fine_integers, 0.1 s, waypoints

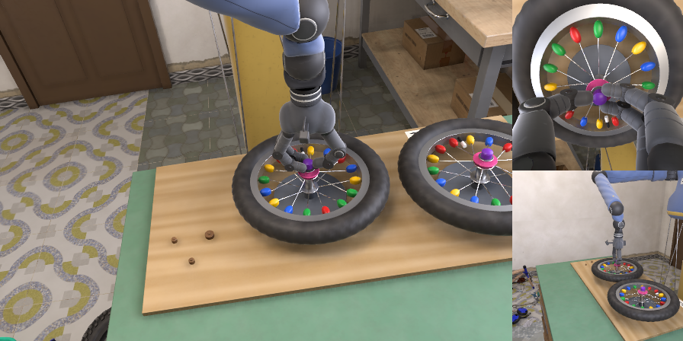R 646 -108 118, 0 1 -100, -42 -91 -1, 10, tips 0 -18 158, 15 15 160, -15 15 160. Camera 1359 -313 789, -74 9 -67, 22 97 -11
64599,-10801,11796,-30615,6706,25,1006,0,-1767,15794,1517,1491,15980,-1517,1486,15969

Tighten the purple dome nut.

64704,-10981,11827,-27049,15814,21,0,0,-1288,15600,1517,1177,15879,-1517,1362,15844
